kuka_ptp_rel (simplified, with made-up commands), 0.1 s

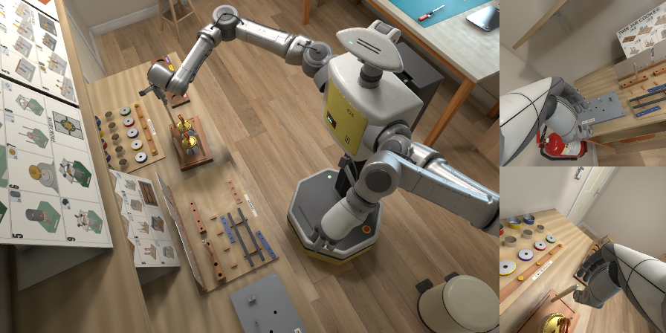R joints 81 74 -81 96 67 -101 121, 672 -507 1074, 0 0 -100, 10 -99 0, 26, tips 15 29 134, 26 72 135, 7 72 136, -11 43 72. L joints 47 115 -8 144 100 -82 75, 426 361 1255, 0 0 -100, -96 -27 0, 35, tips 14 -25 134, 26 -77 136, 7 -77 135, -11 -43 71. Torso joints 725. Base. Camera 659 554 2061, -15 -50 -85, -90 42 -8

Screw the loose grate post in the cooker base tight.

R: PTP_REL {A1 0.02, A2 0.58, A3 0.08, A4 0.85, A5 -0.46, A6 0.84, A7 -1.50}
R: GRIP(26.9)
L: PTP_REL {A1 0.03, A2 0.08, A3 -0.05, A4 0.02, A5 0.03, A6 0.08, A7 -0.01}
L: GRIP(35.1)
